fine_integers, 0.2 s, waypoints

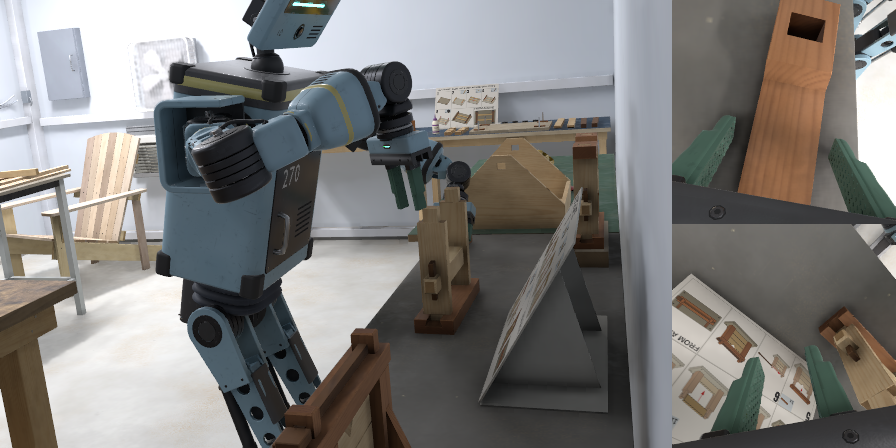R 414 -279 297, 13 8 -99, -82 58 -6, 36. L 327 459 20, -6 -57 -82, -99 12 -2, 80. Base. Camera 739 -1560 561, -33 92 -22, 94 32 -9
41412,-27916,29677,-13814,26546,207,3610,32665,45892,1965,17383,-19803,5660,8043,0,0,0

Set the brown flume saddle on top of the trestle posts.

41407,-27911,29669,-13815,26548,209,3610,32655,45978,1963,17394,-19799,5656,4244,1,-10,0
